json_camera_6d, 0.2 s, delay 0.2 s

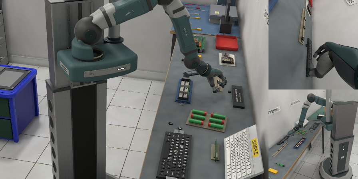R 425 3 1879, 44 88 18, 70 -45 56, 15, tips 17 26 107, 17 68 108, 7 43 74. Base. Camera 922, 4 -88 -47
{"arm": {"position": [0.425, 0.003, 1.879], "rotation": [-0.571, 0.120, 0.812, 0.695, -0.455, 0.557], "gripper": 0.015, "thumb": [0.017, 0.026, 0.107], "index": [0.017, 0.068, 0.108], "middle": [0.007, 0.043, 0.074]}, "base": [0.000, 0.000, 0.000]}

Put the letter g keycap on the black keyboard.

{"arm": {"position": [0.472, -0.022, 1.935], "rotation": [-0.389, -0.322, 0.863, 0.867, -0.445, 0.225], "gripper": 0.015, "thumb": [0.017, 0.025, 0.108], "index": [0.017, 0.068, 0.108], "middle": [0.006, 0.043, 0.075]}, "base": [0.000, 0.000, 0.000]}
